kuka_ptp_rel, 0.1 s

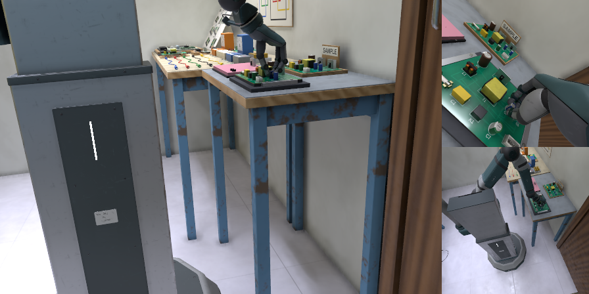R joints 86 42 125 -23 1, 110 -482 841, 1 0 -100, 5 -100 0, 2, tips 14 37 123, 23 56 125, 6 53 124. Torso joints 673. Base. Camera -956 -89 993, 93 -20 -31, -23 -97 -6

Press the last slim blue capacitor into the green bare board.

PTP_REL {A1 0.01, A2 -0.21, A3 0.10, A4 0.10, A5 0.00}
GRIP(0.0)
SET_thumb({thumb_x -0.9, thumb_y -2.7, thumb_z 1.5})
SET_index({index_x 0.2, index_y 1.6, index_z 0.7})
SET_middle({middle_x 0.0, middle_y 1.1, middle_z 0.4})
